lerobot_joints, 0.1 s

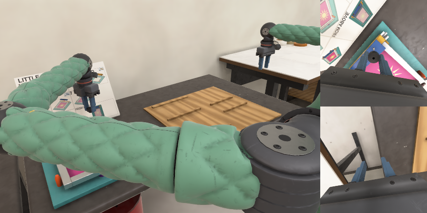R joints 95 66 -92 81 92 -92 11, 821 -631 887, 0 0 -100, -7 100 0, 44. L joints 93 50 -92 83 91 -90 157, 899 391 862, 0 1 -100, -83 -55 -1, 31. Torso joints 508. Base. Camera -89 522 1322, 80 -40 -45, -46 -88 -5
{"right_j1.pos": 95.2, "right_j2.pos": 66.4, "right_j3.pos": -92.3, "right_j4.pos": 81.4, "right_j5.pos": 91.6, "right_j6.pos": -92.3, "right_j7.pos": 11.1, "right_grip.pos": 40, "left_j1.pos": 92.6, "left_j2.pos": 49.7, "left_j3.pos": -91.8, "left_j4.pos": 82.6, "left_j5.pos": 90.9, "left_j6.pos": -90.0, "left_j7.pos": 156.6, "left_grip.pos": 28, "t1.pos": 507.9, "forward.pos": 0.0, "left.pos": 0.0, "turn_left.pos": 0.0}

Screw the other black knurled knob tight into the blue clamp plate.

{"right_j1.pos": 95.2, "right_j2.pos": 66.4, "right_j3.pos": -92.3, "right_j4.pos": 81.4, "right_j5.pos": 91.6, "right_j6.pos": -92.3, "right_j7.pos": 11.1, "right_grip.pos": 40, "left_j1.pos": 92.0, "left_j2.pos": 49.5, "left_j3.pos": -91.8, "left_j4.pos": 82.5, "left_j5.pos": 90.6, "left_j6.pos": -89.4, "left_j7.pos": 156.7, "left_grip.pos": 0, "t1.pos": 507.8, "forward.pos": 0.0, "left.pos": 0.0, "turn_left.pos": 0.0}
